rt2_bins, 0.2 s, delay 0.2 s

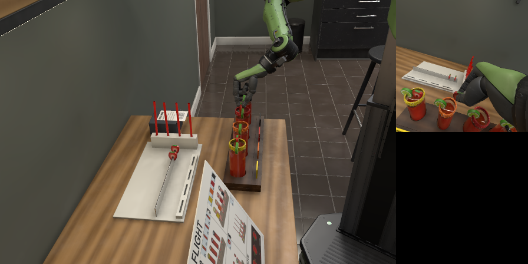R 365 -414 1060, 36 4 -93, 42 -90 12, 0, tips 15 38 124, 16 55 126, 7 44 66, -10 42 58. Base. Camera 1245 184 1644, -62 -56 -55, -64 76 -6

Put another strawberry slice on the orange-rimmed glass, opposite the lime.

0 128 129 116 131 131 128 255 128 128 128 128 128 128 128 128 128 128 128 128 128 128 128
